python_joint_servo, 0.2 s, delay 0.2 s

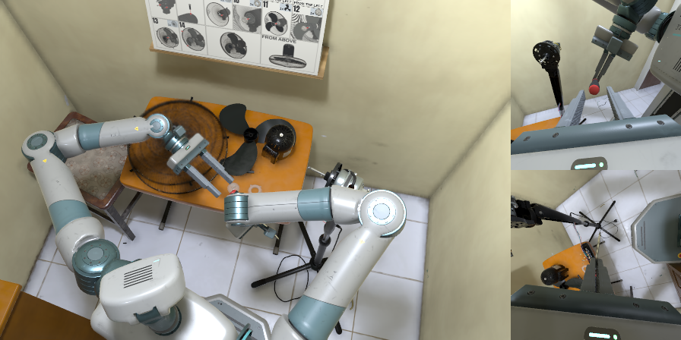R joints 109 13 -98 133 -92 86 -132, 429 -10 948, 28 -6 -96, -91 30 -29, 4. L joints 70 66 -74 120 -36 52 125, 456 133 996, -17 -93 -34, -97 8 24, 53. Torso joints 627. Base. Camera 37 -262 2259, 36 24 -90, 50 -87 -3
right.servo_j([1.902, 0.225, -1.703, 2.320, -1.600, 1.500, -2.312])
right.gripper.move(0.004)
left.servo_j([1.214, 1.148, -1.284, 2.088, -0.630, 0.900, 2.173])
left.gripper.move(0.053)
torso.move(0.627)
base.move(0.000, 0.000, 0.000)

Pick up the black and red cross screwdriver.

right.servo_j([1.906, 0.221, -1.704, 2.321, -1.590, 1.504, -2.339])
right.gripper.move(0.001)
left.servo_j([1.213, 1.140, -1.289, 2.095, -0.640, 0.886, 2.180])
